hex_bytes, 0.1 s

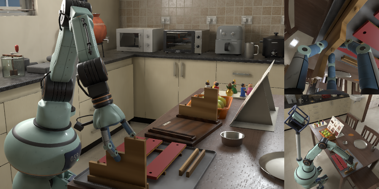R -68 400 918, 30 94 -15, 44 0 90, 29, tips 0 -19 150, 21 12 147, -21 12 147. Base. Camera 1261, 0 24 97, 100 1 0

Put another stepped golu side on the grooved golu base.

800800800800800800EF68008167FC800800800800800800800800800
